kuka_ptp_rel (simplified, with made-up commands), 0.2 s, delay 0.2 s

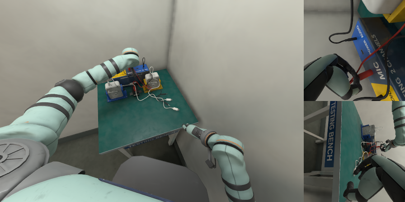R joints -4 14 -22 138 42 -86 -23, 354 -109 861, 49 -12 -86, 36 93 7, 12, tips 15 22 91, 15 57 92, 5 36 62. L joints 60 44 -47 77 42 -86 31, 666 319 943, 18 72 -67, -94 33 10, 0, tips 14 -32 92, 16 -44 92, 5 -38 53. Torso joints 263. Base. Head 14 49. Camera 123 19 1379, 56 16 -82, 24 -97 -2

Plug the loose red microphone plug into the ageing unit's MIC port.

R: PTP_REL {A1 0.07, A2 -0.02, A3 0.00, A4 -0.11, A5 0.01, A6 0.00, A7 0.01}
L: PTP_REL {A1 0.04, A2 -0.06, A3 -0.05, A4 -0.21, A5 -0.04, A6 0.17, A7 -0.08}
